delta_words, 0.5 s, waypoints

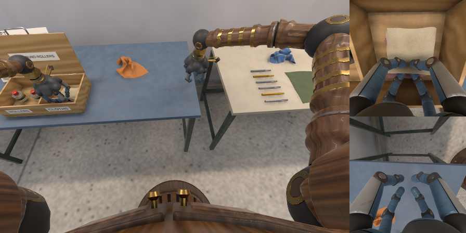R 117 674 692, -1 98 21, -66 15 -73, 35, tips 0 -28 179, 27 0 179, 0 27 179, -27 0 179. L -679 738 576, 0 99 12, 66 -9 74, 22, tips 0 21 178, 20 0 178, 0 -20 178, -20 0 178. Base. Camera 794, 0 86 52, 100 0 0

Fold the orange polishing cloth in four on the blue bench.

R right 0 tipaway 0 open 1t500501500i500500500m500500500r500500500 L left 1 up 7 open 20t500509500i510500501m500490501r489500501
